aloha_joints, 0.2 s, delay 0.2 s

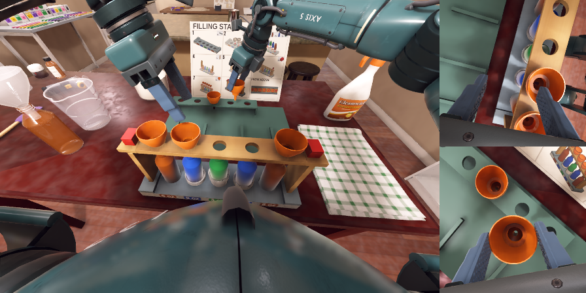R joints 107 11 -103 59 -68 71 -8, 610 -8 147, 20 28 -94, 81 -59 0, 55. L joints 116 49 -84 117 -57 84 -14, 350 104 229, 0 -36 -93, -100 -5 1, 63. Torso joints 371. Base. Head 5 50. Camera 106 7 395, 64 6 -76, 9 -100 0
[2.016, 0.850, -1.465, 2.047, -0.994, 1.462, -0.240, 0.57, 1.867, 0.191, -1.792, 1.024, -1.191, 1.237, -0.142, 0.50, 0.371, 0.000, 0.000, 0.000, 0.087, 0.868]

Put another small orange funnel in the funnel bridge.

[1.892, 0.787, -1.538, 1.795, -1.147, 1.432, -0.379, 0.57, 1.993, 0.469, -1.750, 1.519, -1.155, 1.260, -0.121, 0.47, 0.371, 0.000, 0.000, 0.000, 0.087, 0.867]
